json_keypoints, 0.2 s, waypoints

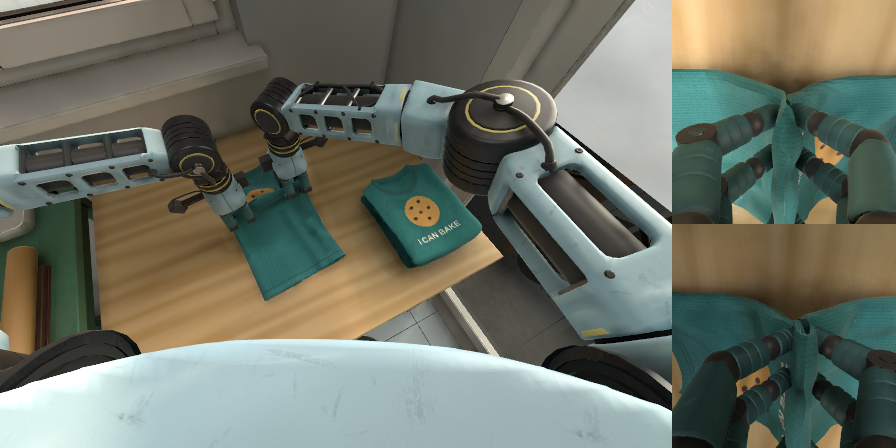R 485 120 81, 5 6 -100, -85 -53 -8, 2, tips 18 4 127, 19 22 129, -19 19 131, -19 1 129. L 404 225 79, 8 2 -100, 84 53 8, 1, tips 19 10 128, 19 -8 126, -19 -9 128, -19 11 128. Base. Camera 119 4 580, 47 1 -88, 3 -100 0
{"right": {"points": [478.7, 112.2, 200.4, 494.4, 125.6, 81.7, 476.1, 114.1, 79.9], "thumb": [18.0, 3.6, 127.0], "index": [18.6, 21.5, 129.0], "middle": [-18.6, 19.3, 131.0], "ring": [-18.6, 1.5, 129.3]}, "left": {"points": [394.9, 222.1, 198.4, 413.1, 230.6, 79.6, 395.0, 219.2, 78.0], "thumb": [18.8, 9.9, 127.6], "index": [18.6, -7.8, 126.3], "middle": [-18.6, -9.4, 127.6], "ring": [-18.6, 11.0, 127.7]}, "base": [0.0, 0.0, 0.000]}

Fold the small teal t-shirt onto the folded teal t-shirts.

{"right": {"points": [482.1, 111.6, 233.1, 501.1, 128.7, 115.4, 484.2, 118.2, 112.9], "thumb": [18.2, 27.0, 108.1], "index": [18.6, -18.2, 104.7], "middle": [-18.6, -26.6, 97.8], "ring": [-18.6, 39.5, 90.7]}, "left": {"points": [397.2, 223.2, 230.2, 419.7, 233.4, 112.4, 402.9, 222.8, 109.9], "thumb": [18.6, -15.0, 112.4], "index": [18.6, 25.0, 102.0], "middle": [-18.6, 26.3, 100.1], "ring": [-18.6, -26.0, 100.7]}, "base": [-0.1, 0.0, 0.000]}
